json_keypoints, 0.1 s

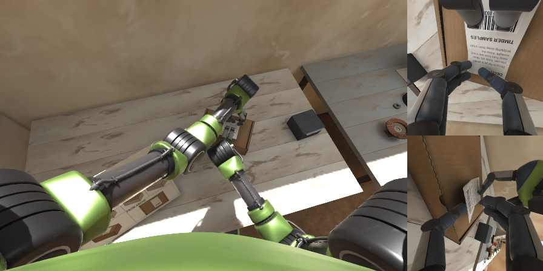R 485 -99 119, 84 -26 -48, 46 -14 88, 29, tips 0 -24 145, 12 23 146, -12 23 147. L 568 -140 98, -8 -29 -95, 28 91 -30, 11, tips 0 14 145, 12 -14 146, -12 -15 147. Base. Camera 92 0 902, 44 1 -90, 2 -100 0
{"right": {"points": [384.2, -67.9, 176.9, 473.3, -95.1, 97.3, 496.0, -102.2, 140.5], "thumb": [0.0, -23.5, 145.1], "index": [11.5, 23.0, 146.3], "middle": [-11.5, 22.8, 146.8]}, "left": {"points": [578.0, -104.6, 212.1, 572.4, -125.5, 93.0, 563.7, -154.2, 102.6], "thumb": [0.0, 14.2, 145.3], "index": [11.5, -14.1, 146.4], "middle": [-11.5, -14.6, 146.5]}, "base": [0.0, 0.0, 0.000]}

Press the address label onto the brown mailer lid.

{"right": {"points": [379.3, -65.9, 176.6, 468.4, -93.0, 97.2, 490.7, -100.0, 139.2], "thumb": [0.0, -22.1, 144.3], "index": [11.5, 22.3, 146.2], "middle": [-11.5, 22.5, 146.8]}, "left": {"points": [578.3, -101.6, 202.1, 575.0, -112.2, 79.5, 560.2, -161.6, 96.2], "thumb": [0.0, 37.1, 150.3], "index": [11.5, -14.9, 147.0], "middle": [-11.5, -14.3, 147.0]}, "base": [0.1, 0.1, 0.000]}
